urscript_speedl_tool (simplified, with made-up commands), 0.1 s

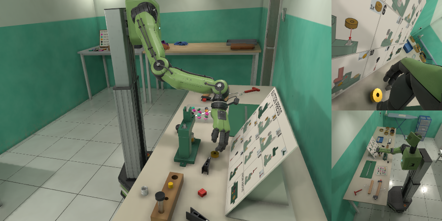R 176 516 801, -26 97 -2, 6 0 -100, 50, tips 15 15 124, 24 79 126, 7 79 125, -10 40 66. Base. Camera 574, -2 41 91, 100 6 0

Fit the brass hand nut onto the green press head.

speedl(in_tool([0.003, -0.002, 0.073, -0.06, 0.01, -0.30]), a=5)
rq_move(122)
set_thumb([0.000, 0.000, 0.000])
set_index([0.000, 0.000, 0.000])
set_middle([0.000, 0.000, 0.000])
set_ring([0.000, 0.000, 0.000])
set_base([0.000, 0.000, 0.00])
